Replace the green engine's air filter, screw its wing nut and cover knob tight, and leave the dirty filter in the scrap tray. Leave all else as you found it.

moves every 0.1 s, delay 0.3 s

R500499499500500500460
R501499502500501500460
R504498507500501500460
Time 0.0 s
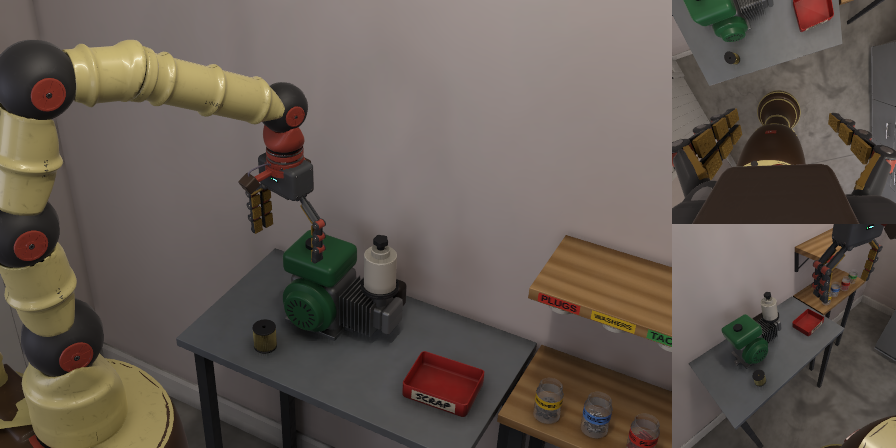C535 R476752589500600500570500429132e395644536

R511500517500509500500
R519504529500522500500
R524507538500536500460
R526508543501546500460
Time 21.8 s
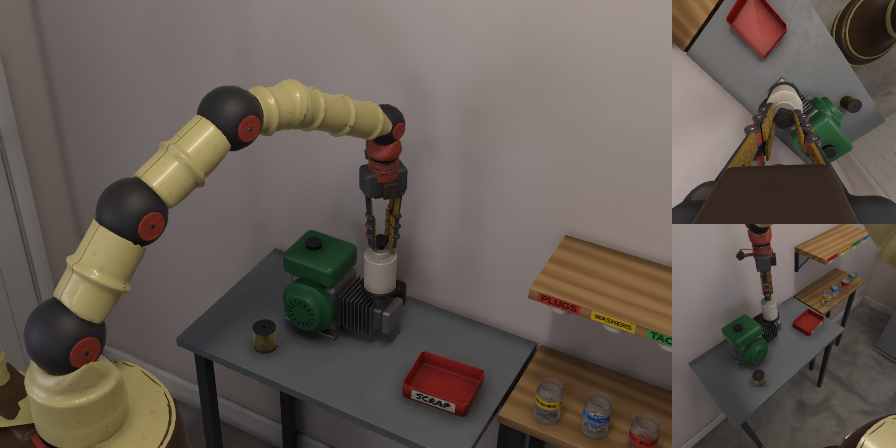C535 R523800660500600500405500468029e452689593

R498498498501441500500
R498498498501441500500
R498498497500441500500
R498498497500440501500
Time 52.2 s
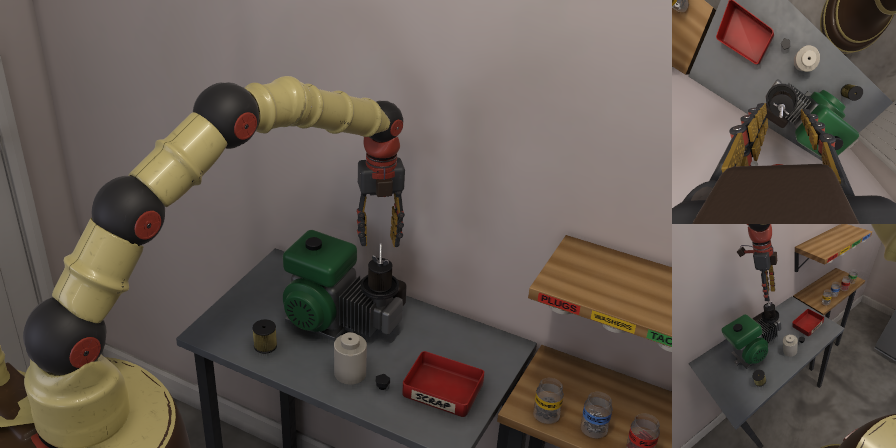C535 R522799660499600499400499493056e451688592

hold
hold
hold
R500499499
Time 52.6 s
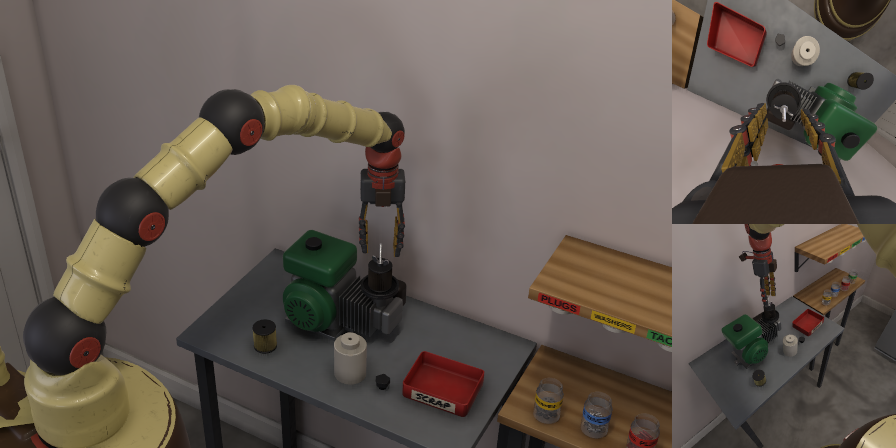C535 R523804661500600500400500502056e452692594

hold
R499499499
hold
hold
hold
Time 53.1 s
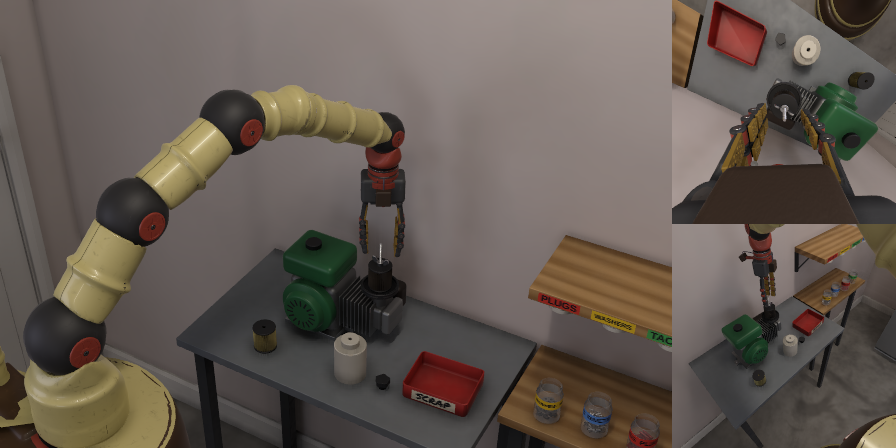C535 R523804661500600500400500502056e453692594

R500498498500490500478
R500498498500478500500
R499499498501465500500
R499500498501455500500
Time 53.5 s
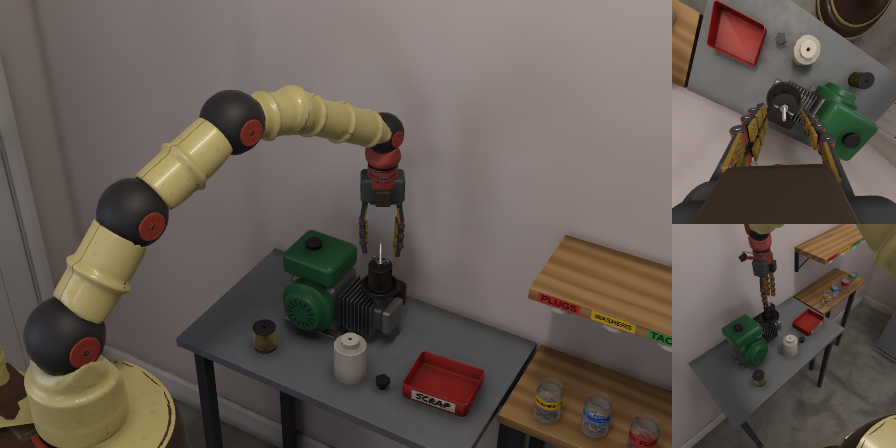C535 R523805661500600500400500502056e453692594

R500502498500450500500
R500505498500452500500
R499513498500466500500
R499518498500482500500
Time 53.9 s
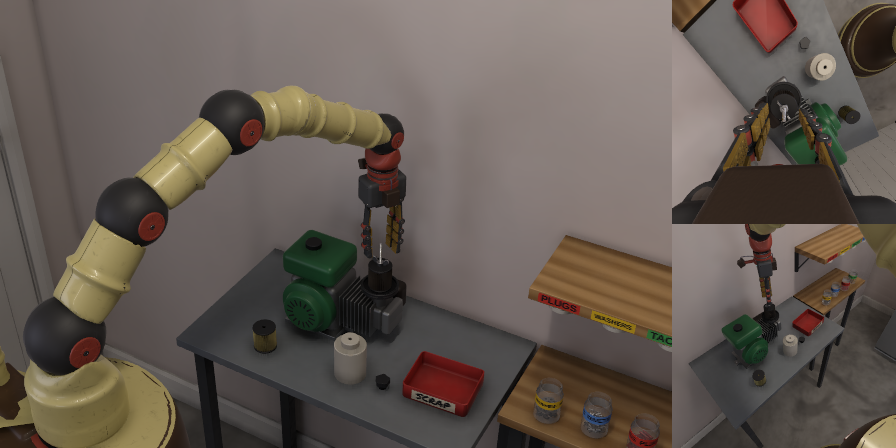C535 R523805661500600500411500454049e453692594

R499517498500493500500
R500511498
R500506498
R499504498
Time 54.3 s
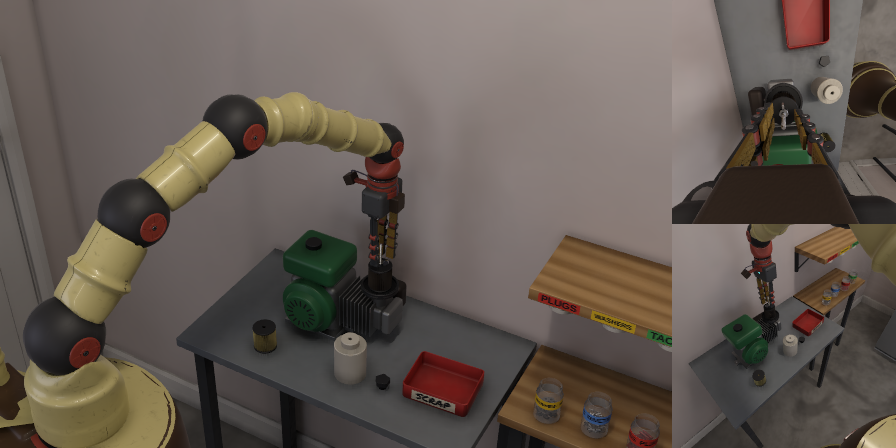C535 R522812661500600500446500416034e454695595

R499504498500500500500
hold
hold
R500501498500500500490
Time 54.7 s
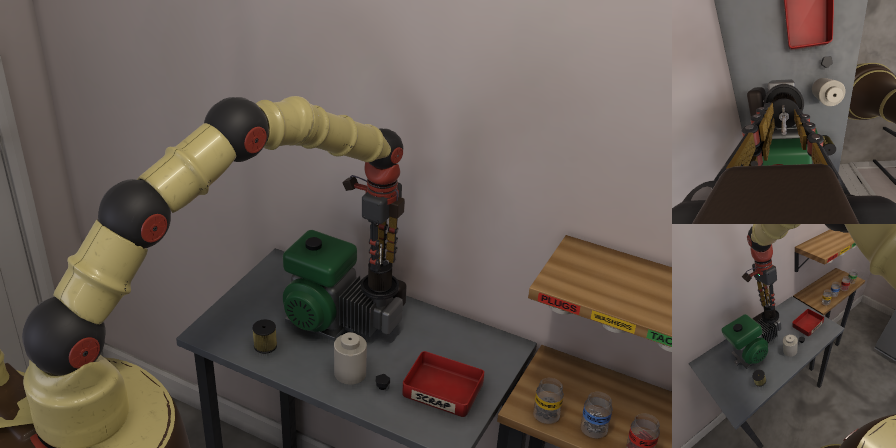C535 R523814661500600500447500415034e454696596

R499498498500500500490
R499497498500500500490
hold
R499496498500500500478
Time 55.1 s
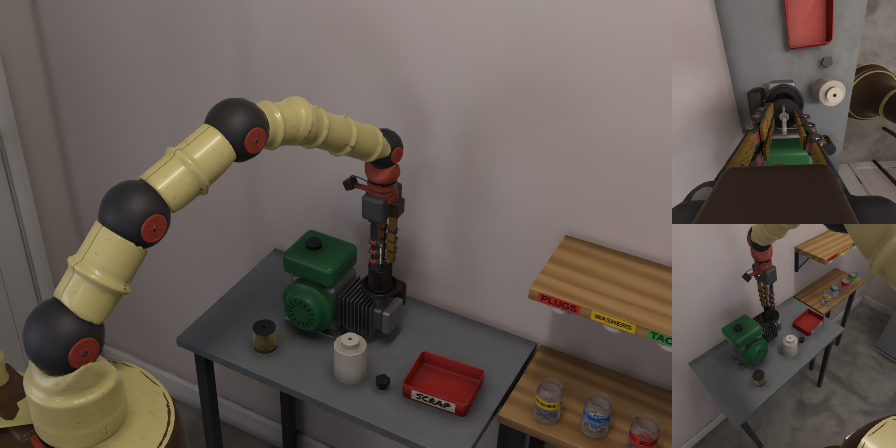C535 R523814661500600500447500415033e454697596

hold
R500497498501499500500
Re506505505
hold
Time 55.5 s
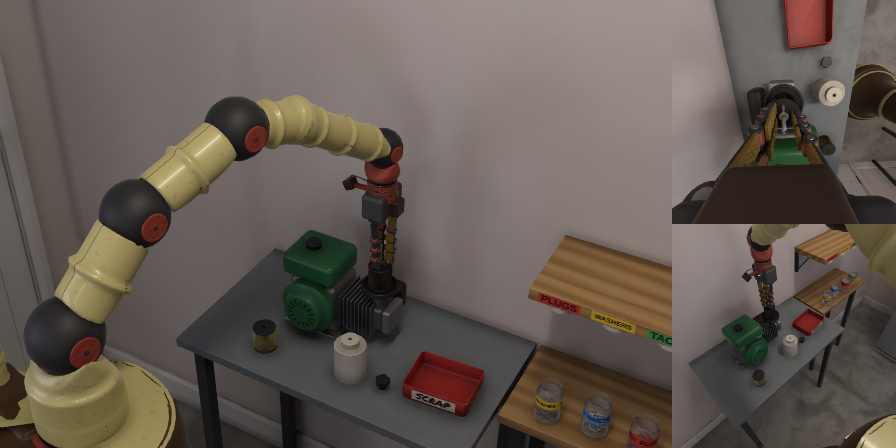C535 R523813661500600500447500415024e454696596

R500498499500497500500
R500499499500484500500
R500499499500468500500
R500499499500456500500
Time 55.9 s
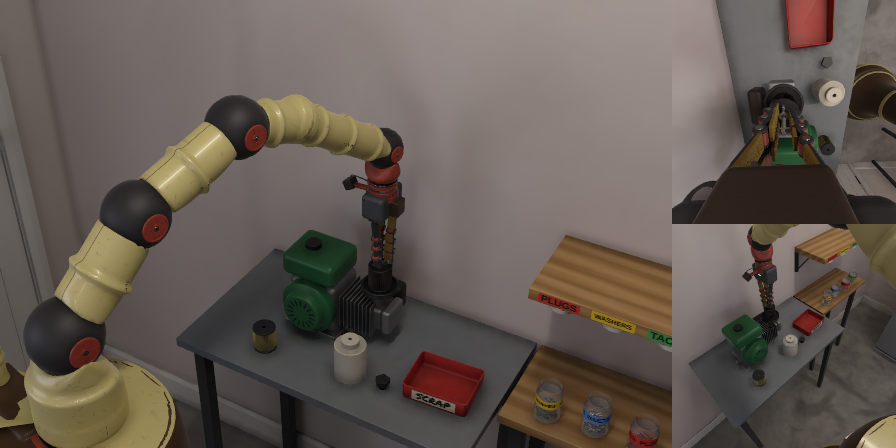C535 R523813661500600500448500415014e454695595

R500499499500449500500
R500499499500446500500
R500499499501445500500
R500499499501445500500
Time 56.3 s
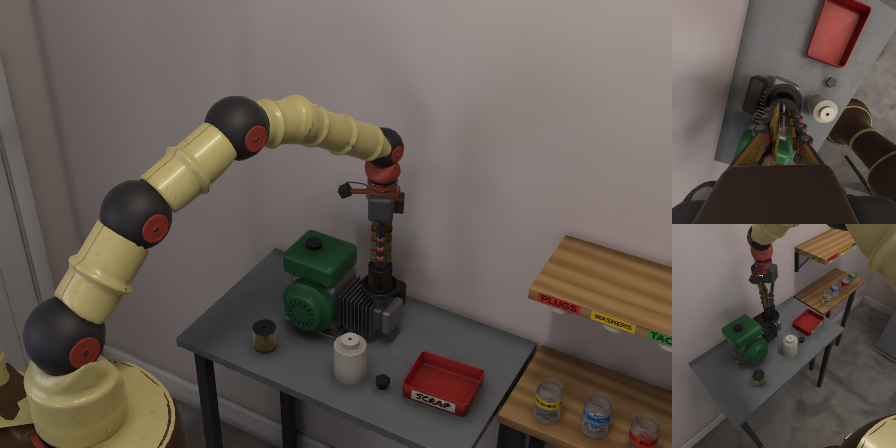C535 R523813661500600500497500400013e454696596

R500499499500445500500
R500498499500445500500
R500498499501445500500
R500498499501445500500
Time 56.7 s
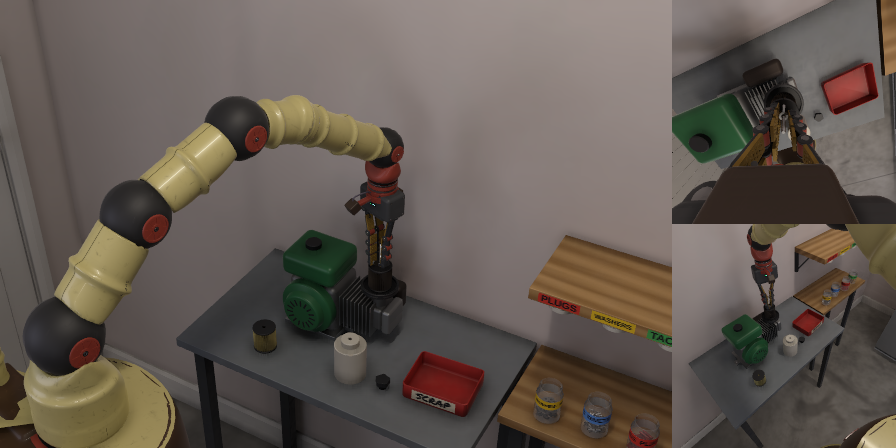C535 R523813661500600500571500429013e454696596

R500498499500445500500
R500498499500445500500
R500498499500445500500
R500498499500445500500
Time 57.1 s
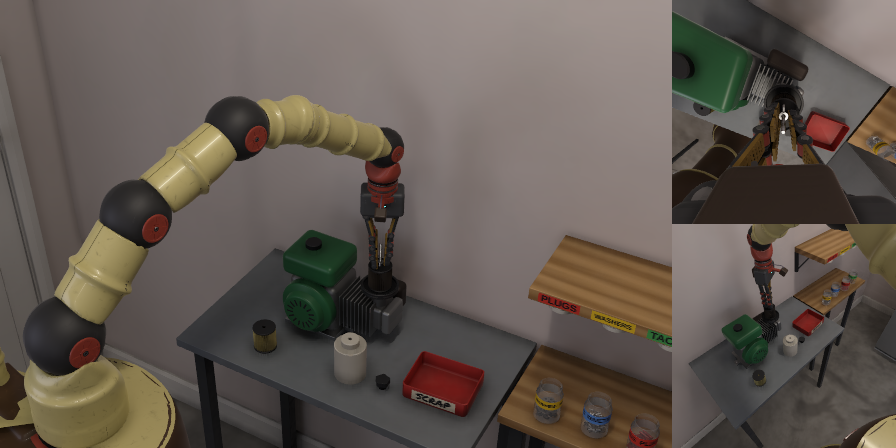C535 R523813661500600500600500504013e454696596

R500498499501445500500
R500499499501445500500
R500499498500445500500
R500499498500445500500
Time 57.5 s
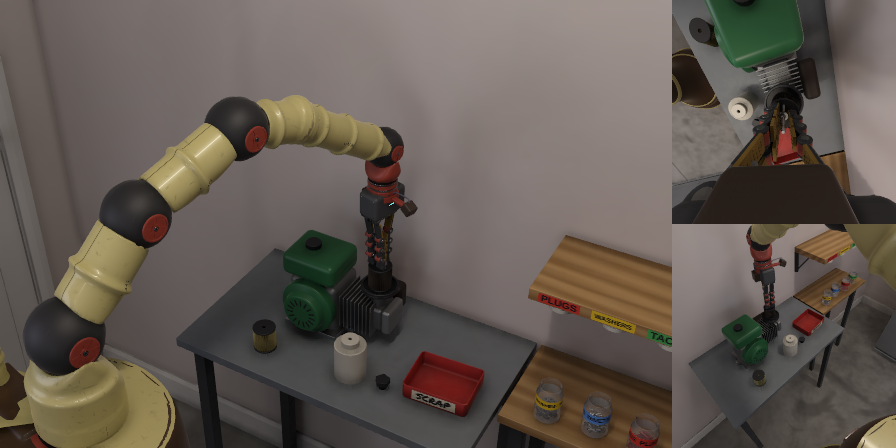C535 R523813661500600500565500576013e454696596

R499499498501446500500
R500499498501452500500
R500499498500461500500
R500499498500477500500
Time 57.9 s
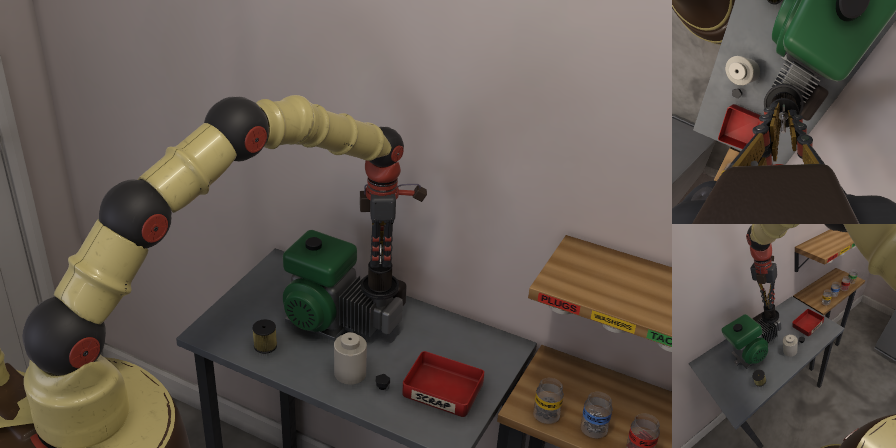C535 R523813661500600500489500599013e454696596

hold
hold
hold
R500499498500500500536
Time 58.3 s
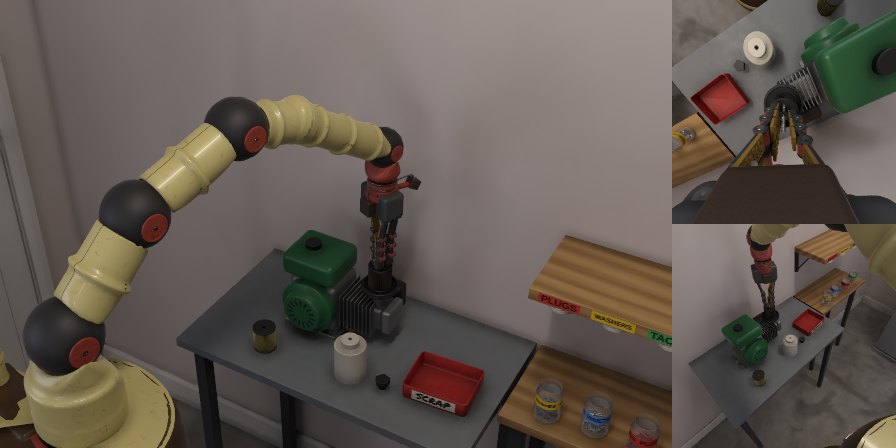C535 R523813661500600500445500584013e454696596

hold
R500499498500501500500
R500499498500502500500
R500498498500504500500
R499498499500508500500
R499498499500521500500
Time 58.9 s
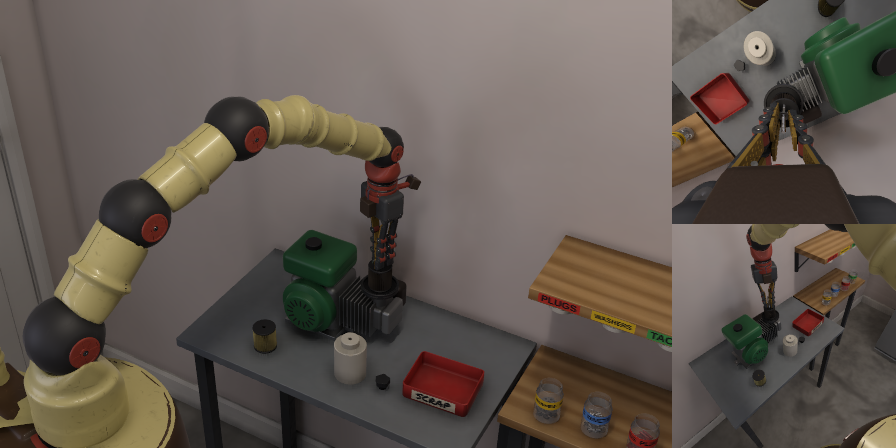C535 R523813661500600500445500584017e454696596

R499498499500534500500
R500498498500545499500
R500498498500552499500
R500498499500555500500
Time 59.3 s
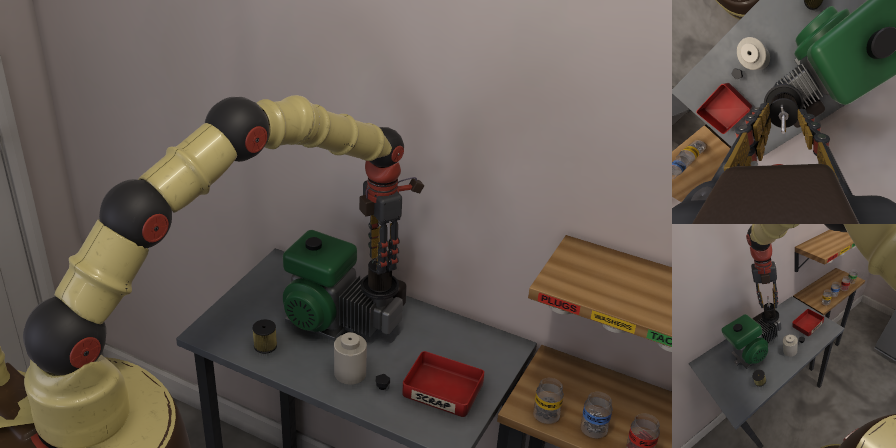C535 R523813661500600499459500591046e454696596

R500498499500555500500
R500498498500555500500
R500498498500556500500
R500498498500556500500
